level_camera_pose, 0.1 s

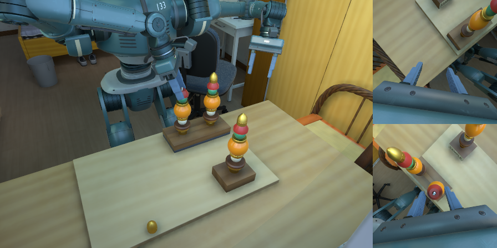R -18 410 685, 34 94 -3, -9 0 -100, 47. L 265 435 854, -17 91 -38, -91 0 41, 60. Base. Camera 1404, 0 62 79, 100 0 0
R496603421534594497491500400047 L566609464483591462409500541060 B500500500

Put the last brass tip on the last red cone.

R495600421534594497492500400047
